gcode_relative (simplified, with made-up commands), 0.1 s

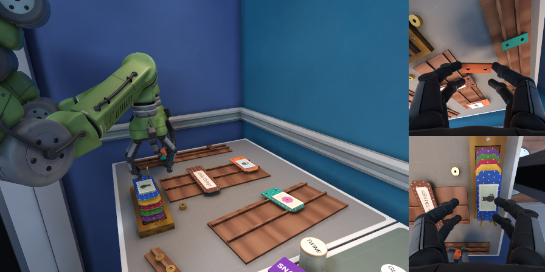R 301 -11 100, 0 0 -100, -99 10 0, 64, tips 18 -40 146, 18 40 146, -18 40 146, -18 -40 146. L 397 154 86, 18 -10 -98, 54 84 1, 53, tips 18 34 147, 18 -35 146, -18 -31 146, -18 31 146. Base. Camera 154 -626 386, 43 85 -31, 88 -46 -5

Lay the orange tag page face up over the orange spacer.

T1 G91 G1 X23.5 Y2.2 Z-2.9 A0.0 B0.0 C0.0 S64.5
T2 G91 G1 X-9.5 Y-11.4 Z3.8 A0.0 B-0.1 C-5.4 S37.6
T2 M100 (middle) 0.0 -1.1 0.0
